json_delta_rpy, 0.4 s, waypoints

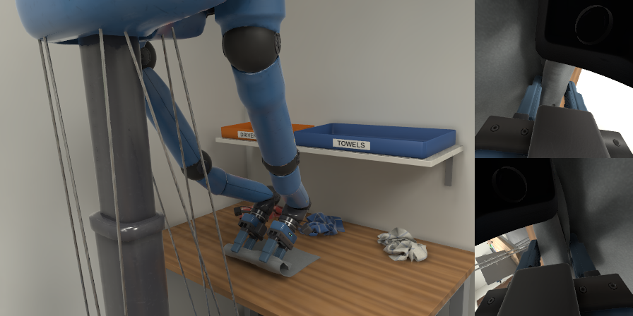R 344 -4 34, -73 0 -68, 68 -1 -73, 47. L 342 120 34, -74 0 -68, -68 1 74, 38. Camera -565 -806 623, 69 69 -20, 70 -71 -5

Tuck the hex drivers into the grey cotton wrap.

{"right": {"position": {"x": -1.0, "y": -0.5, "z": -0.3}, "rotation": {"roll": 0.1, "pitch": 0.0, "yaw": 0.2}, "grip": 0.46}, "left": {"position": {"x": -3.0, "y": -0.6, "z": 2.6}, "rotation": {"roll": 0.0, "pitch": -0.3, "yaw": 0.3}, "grip": 0.64}}
